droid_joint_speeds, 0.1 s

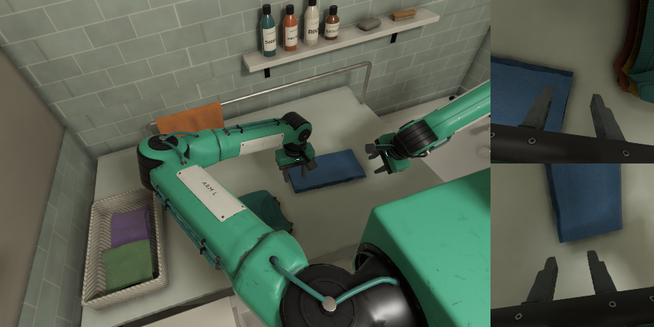R joints 96 45 -123 130 -135 63 13, 493 -177 83, 42 6 -90, 91 -7 42, 39. L joints 90 28 -109 103 87 -72 71, 542 84 86, -1 0 -100, 8 100 0, 49. Torso joints 697. Base. Camera 4 320 820, 66 -10 -74, -29 -95 -13

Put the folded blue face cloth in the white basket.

[0.10, 0.10, -0.02, -0.01, 0.20, -0.10, -0.22, 0.64, -0.01, -0.05, 0.01, -0.05, 0.01, -0.01, -0.04, 0.56, 0.001, 0.000, 0.000, 0.00]
